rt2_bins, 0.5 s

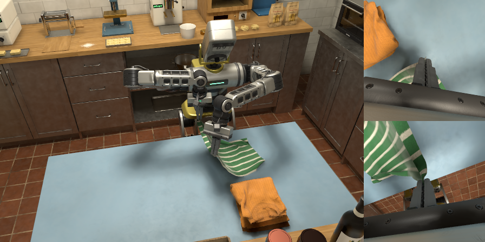R 271 -126 1028, 0 0 -100, -17 -99 0, 3. L 518 -118 1023, 32 -22 -92, -62 -78 -3, 2. Base. Camera 1424 -397 1932, -78 12 -62, 18 98 -2

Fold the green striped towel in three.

0 128 133 193 127 123 128 245 127 133 193 128 113 128 249 128 128 128
